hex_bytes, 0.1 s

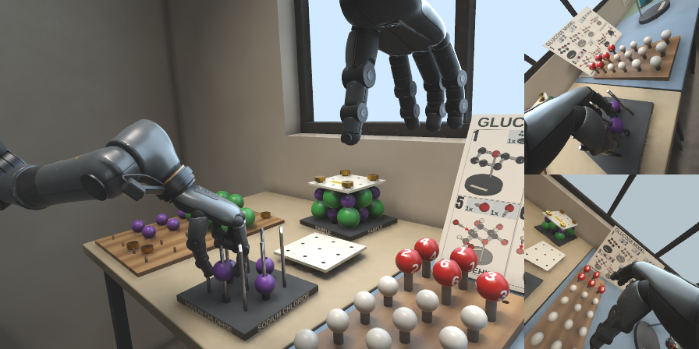R 127 37 380, 0 100 0, 80 0 60, 96, tips 17 -13 122, 29 106 123, 6 107 125, -18 107 121. L -81 257 548, -1 100 0, -100 -1 -9, 15, tips 17 -25 123, 25 -68 125, 6 -45 64, -14 -43 56. Base. Camera 329, -2 20 98, 100 8 0

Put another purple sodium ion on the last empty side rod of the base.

8008008008008008000008008008008008008008008008008008008008017FE80D800800800D33800800800800800800800800800800800800800800800
